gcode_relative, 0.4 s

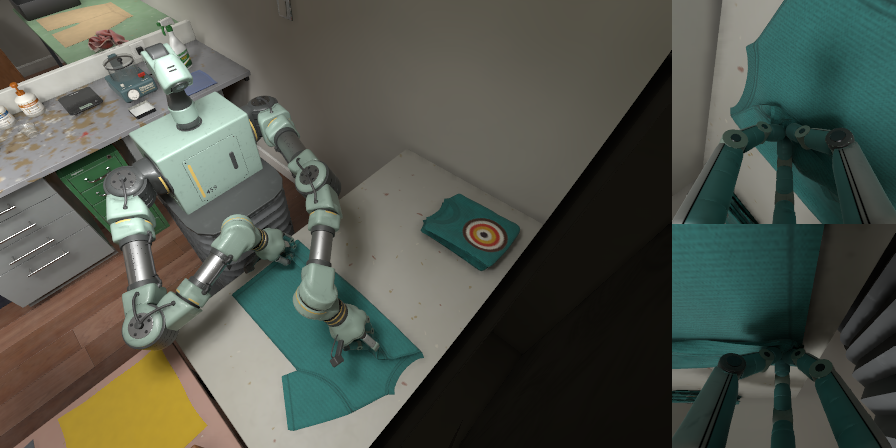R 336 32 27, 1 51 -86, -86 43 25, 0, tips 0 -12 146, 3 3 148, -6 1 149. L 700 -3 32, 44 27 -86, -34 -83 -44, 3, tips 0 11 144, 7 -3 142, -8 -4 143. Base. Camera 896 -237 901, -48 39 -78, 69 72 -6

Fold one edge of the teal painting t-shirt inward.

T1 G91 G1 X0.1 Y0.8 Z-0.1 A0.0 B0.0 C0.0 S50.8
T2 G91 G1 X-0.5 Y0.8 Z0.4 A0.0 B0.0 C0.0 S24.0
